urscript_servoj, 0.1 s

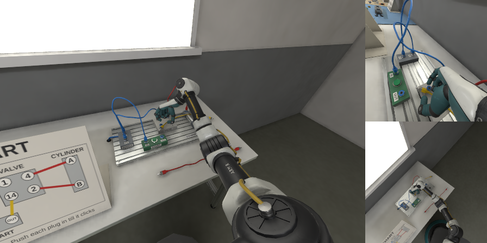R joints 51 35 71 66 -100 -18, 567 -372 82, -25 34 -91, 88 47 -6, 18, tips 16 23 107, 17 69 107, 6 43 74, -10 40 66, -22 39 59. Torso joints 259. Base. Head -41 36. Camera 113 -62 565, 55 -53 -65, -65 -76 7
servoj([0.8867, 0.6164, 1.2472, 1.1585, -1.7502, -0.3064])
rq_move(206)
set_thumb([0.016, 0.023, 0.107])
set_index([0.017, 0.069, 0.107])
set_middle([0.006, 0.043, 0.074])
set_ring([-0.010, 0.040, 0.066])
set_little([-0.022, 0.039, 0.059])
set_torso([0.259])
set_base([0.000, 0.000, 0.0000])
set_head([-0.7149, 0.6203])

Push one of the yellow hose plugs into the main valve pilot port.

servoj([0.8989, 0.6097, 1.2048, 1.1910, -1.7228, -0.3834])
rq_move(212)
set_thumb([0.017, 0.026, 0.106])
set_index([0.017, 0.066, 0.107])
set_middle([0.006, 0.044, 0.074])
set_ring([-0.010, 0.041, 0.066])
set_little([-0.021, 0.039, 0.060])
set_base([0.000, 0.000, 0.0001])
